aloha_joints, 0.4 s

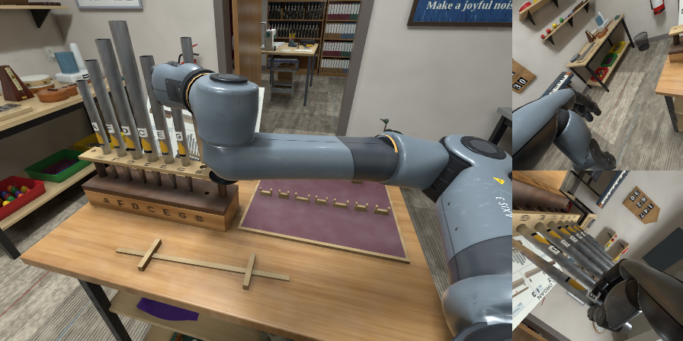R joints 71 70 -55 127 11 -64 -7, 631 -135 359, 87 -49 1, 49 87 -1, 13, tips 17 32 123, 25 61 125, 6 61 125, -13 42 56. L joints 9 85 34 120 78 -103 42, 458 442 288, 1 0 -100, -95 -31 -1, 68, tips 17 -4 124, 27 -89 125, 6 -89 125, -13 -40 66. Torso joints 499. Base. Head -25 33. Camera 131 -38 474, 76 -36 -54, -43 -90 0
[0.150, 1.478, 0.590, 2.096, 1.360, -1.798, 0.737, 0.71, 0.017, -0.004, 0.124, 0.027, -0.089, 0.125, 0.006, -0.089, 0.125, -0.013, -0.040, 0.066, 1.246, 1.223, -0.968, 2.208, 0.187, -1.124, -0.123, 0.13, 0.017, 0.032, 0.123, 0.025, 0.061, 0.125, 0.006, 0.061, 0.125, -0.013, 0.042, 0.056, 0.499, 0.000, 0.000, 0.000, -0.441, 0.572]

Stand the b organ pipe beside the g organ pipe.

[0.150, 1.478, 0.591, 2.096, 1.360, -1.798, 0.736, 0.71, 0.017, -0.004, 0.124, 0.028, -0.090, 0.125, 0.006, -0.090, 0.125, -0.013, -0.040, 0.066, 1.164, 1.236, -0.983, 2.209, 0.080, -1.056, -0.064, 0.00, 0.020, 0.057, 0.113, 0.024, 0.047, 0.120, 0.006, 0.048, 0.118, -0.013, 0.042, 0.057, 0.499, 0.000, 0.000, 0.000, -0.438, 0.574]
